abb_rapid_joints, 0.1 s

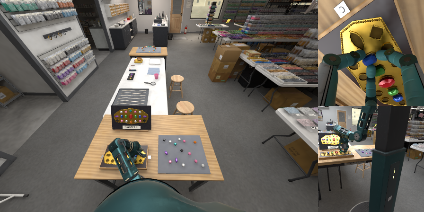R joints -17 10 95 -42 -106 -94, 434 35 43, 0 0 -100, -16 99 0, 24, tips 0 -21 152, 17 10 151, -18 10 151. Torso joints 791. Base. Head -19 45. Camera 107 -27 833, 67 -24 -71, -33 -94 0
MoveAbsJ [-17.0,10.4,94.5,-41.5,-106.1,-93.8], vmax, fine, tool0;
g_MoveTo 23.8;
Set_thumb [0.0,-20.6,152.1];
Set_index [16.8,9.7,151.5];
Set_middle [-17.8,10.3,151.2];
Set_torso [791.4];
Set_base [0.0,0.0,0.0];
Set_head [-19.4,45.0];

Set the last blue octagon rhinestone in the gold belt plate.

MoveAbsJ [-16.9,10.8,96.4,-42.0,-107.8,-95.4], vmax, fine, tool0;
g_MoveTo 25.5;
Set_thumb [0.0,-20.5,152.2];
Set_index [17.0,9.7,151.7];
Set_middle [-19.6,11.0,152.0];
